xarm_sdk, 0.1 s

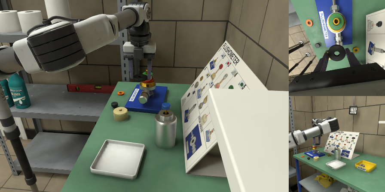R 685 211 152, 0 1 -100, 100 0 0, 54. Base. Camera 786 -557 477, -10 88 -47, 99 11 -1
arm.set_servo_cartesian([685.1, 210.7, 151.9, 179.8, -0.3, 89.8])
arm.set_gripper_position(419)
base.move(0.0, 0.0, 0.0)

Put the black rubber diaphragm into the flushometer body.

arm.set_servo_cartesian([696.5, 260.0, 169.5, 179.6, -0.4, 89.8])
arm.set_gripper_position(405)
base.move(0.0, -0.1, 0.0)
